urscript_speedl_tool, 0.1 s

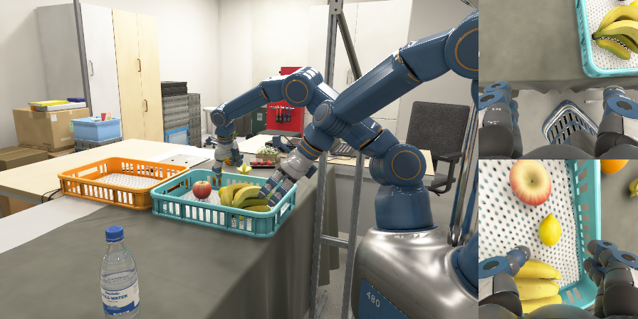R -44 364 1230, 4 95 32, 60 -28 75, 73, tips 0 -49 116, 15 47 118, -15 47 118. L 104 295 824, -50 83 25, 44 0 90, 115, tips 0 72 115, 15 -71 117, -15 -71 118. Camera 516, 0 26 96, 100 0 0

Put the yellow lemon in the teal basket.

speedl(in_tool([-0.088, 0.049, -0.168, 0.00, 0.00, 0.00]), a=5) # right
rq_move(25) # right
set_thumb([0.000, -0.051, 0.001]) # right
set_index([0.000, 0.040, 0.001]) # right
set_middle([0.000, 0.059, 0.001]) # right
speedl(in_tool([0.000, 0.000, 0.000, 0.00, 0.00, 0.00]), a=5) # left
rq_move(0) # left
set_thumb([0.000, 0.000, 0.000]) # left
set_index([0.000, 0.000, 0.000]) # left
set_middle([0.000, 0.000, 0.000]) # left
